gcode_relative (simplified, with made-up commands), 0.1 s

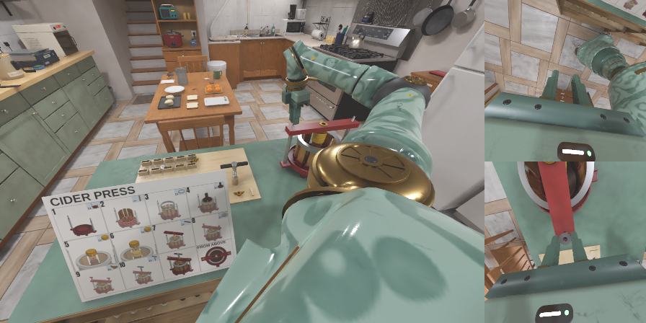R 247 -684 264, -11 -10 -99, -73 69 1, 23. L 376 263 350, -1 0 -100, -66 -75 0, 26. Base. Head -58 42. Camera 92 -71 589, 40 -63 -67, -84 -54 0

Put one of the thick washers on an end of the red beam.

T1 G91 G1 X-0.1 Y-0.3 Z-1.7 A0.0 B0.0 C0.0 S0.0
